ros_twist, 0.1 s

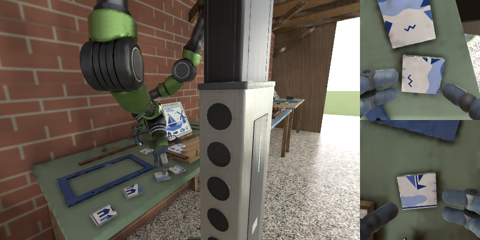R 427 -55 38, 2 0 -100, 97 25 2, 49, tips 0 -33 129, 12 33 131, -12 33 131. L 163 63 27, 0 0 -100, -88 47 0, 48, tips 0 33 130, 12 -32 131, -12 -32 131. Base. Camera -294 455 358, 65 -73 -21, -75 -66 -3

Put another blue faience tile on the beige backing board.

right_twist: {linear: {x: -0.004, y: 0.006, z: -0.015}, angular: {x: 0.01, y: 0.04, z: -0.01}}
right_gripper: {position: 0.048}
right_thumb: {thumb_x: 0.000, thumb_y: 0.000, thumb_z: 0.000}
right_index: {index_x: 0.000, index_y: 0.000, index_z: 0.000}
right_middle: {middle_x: 0.000, middle_y: 0.000, middle_z: 0.000}
left_twist: {linear: {x: 0.000, y: 0.000, z: 0.000}, angular: {x: 0.00, y: 0.00, z: 0.00}}
left_gripper: {position: 0.049}
left_thumb: {thumb_x: 0.000, thumb_y: 0.000, thumb_z: 0.000}
left_index: {index_x: 0.000, index_y: 0.000, index_z: 0.000}
left_middle: {middle_x: 0.000, middle_y: 0.000, middle_z: 0.000}
cmd_vel: {linear: {x: 0.000, y: 0.000}, angular: {z: 0.00}}
